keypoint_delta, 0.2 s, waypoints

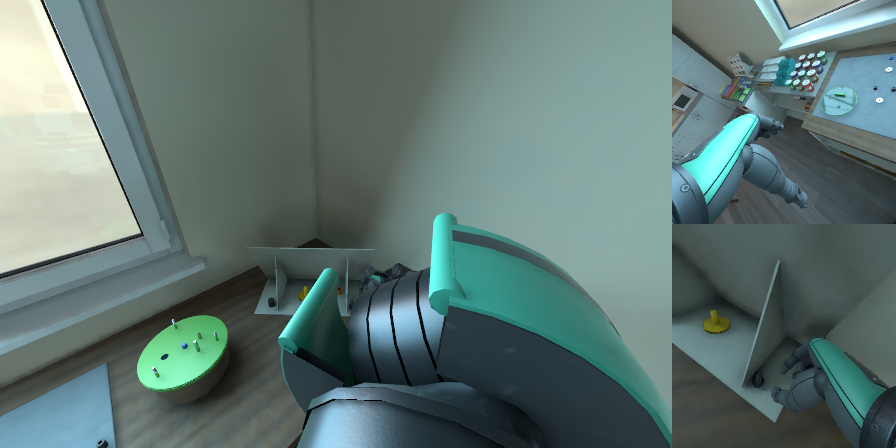R 104 651 657, -37 93 -5, -20 -2 98, 12, tips 15 27 125, 15 66 126, 6 43 74, -10 40 66, -22 39 59. L -513 280 -353, 0 100 0, 99 0 16, 96, tips 15 12 123, 21 -106 124, 4 -106 125, -13 -107 122, -28 -104 102. Base. Head -69 28. Camera 712, 0 48 88, 100 -1 0

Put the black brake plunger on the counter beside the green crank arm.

R488502492514505504518506514t500500500i500501500m500500499r500500500l501501499 L500500500 B500500500 E501500
